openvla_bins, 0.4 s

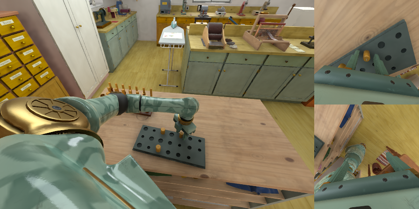R 444 257 87, -1 71 70, 70 50 -51, 110. L 128 158 657, 0 71 70, 50 61 -62, 42. Base. Camera 613, 0 -72 -70

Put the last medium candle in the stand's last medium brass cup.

128 128 128 128 128 128 255 127 128 128 128 128 128 6 128 128 128
